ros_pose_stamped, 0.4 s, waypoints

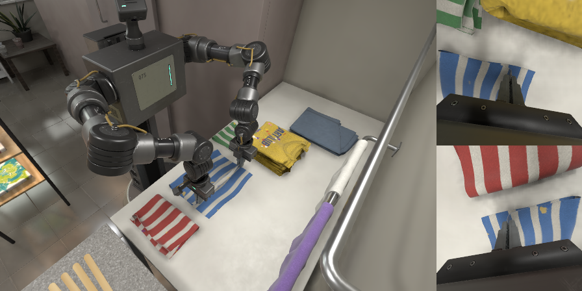R 511 -195 867, -1 0 -100, -100 7 1, 3. L 542 53 867, 0 0 -100, 100 -7 0, 3. Base. Camera 821 -550 1649, -39 58 -72, 81 59 4
right_pose: {position: {x: 0.5111, y: -0.1953, z: 0.8666}, orientation: {x: 0.682, y: -0.731, z: -0.002, w: 0.003}}
right_gripper: {position: 0.0027}
left_pose: {position: {x: 0.5416, y: 0.0533, z: 0.8668}, orientation: {x: -0.731, y: -0.682, z: 0.001, w: 0.002}}
left_gripper: {position: 0.0031}
base: {forward: 0.0000, left: 0.0000, turn_left: 0.000}

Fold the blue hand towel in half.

right_pose: {position: {x: 0.5241, y: -0.1970, z: 0.8527}, orientation: {x: 0.682, y: -0.731, z: 0.000, w: 0.001}}
right_gripper: {position: 0.0000}
left_pose: {position: {x: 0.5549, y: 0.0527, z: 0.8523}, orientation: {x: -0.731, y: -0.682, z: -0.001, w: 0.000}}
left_gripper: {position: 0.0060}
